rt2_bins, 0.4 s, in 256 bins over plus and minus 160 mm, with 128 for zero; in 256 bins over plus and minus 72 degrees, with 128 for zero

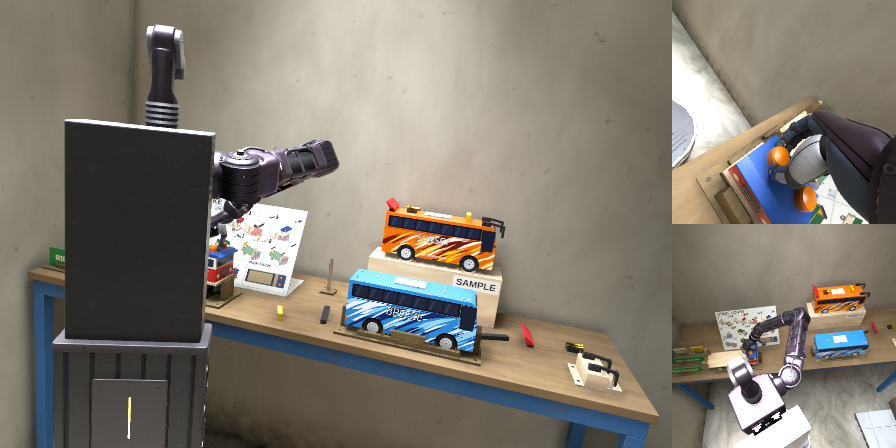R 442 -93 950, -1 -1 -100, 11 99 -1, 19, tips 12 23 104, 20 56 105, 6 55 105, -8 34 48, -18 34 44. Base. Camera -1021 -190 1358, 96 -18 -20, -16 -98 11

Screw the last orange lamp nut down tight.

0 127 129 129 128 128 93 241 128 128 128 128 128 128 128 128 128 128 128 128 128 128 128 128 128 128
